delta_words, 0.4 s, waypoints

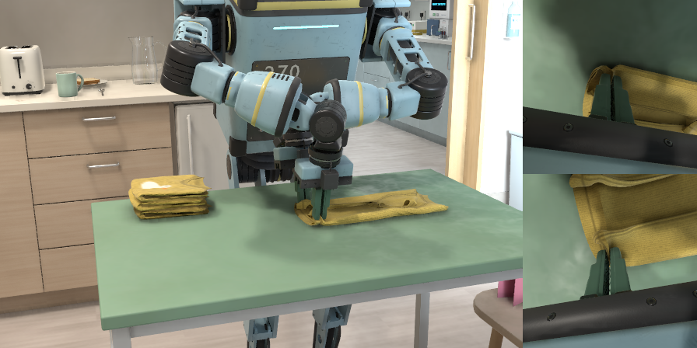R 113 442 1309, -7 98 18, 96 2 28, 4. L 86 443 1414, 6 98 -20, 96 0 28, 2. Base. Camera 469, -1 26 97, 100 2 0

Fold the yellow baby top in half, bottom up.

R right 10 up 28 away 3 tipleft 1 open 2 L right 10 up 29 away 3 tipleft 1 close 2 B500500500
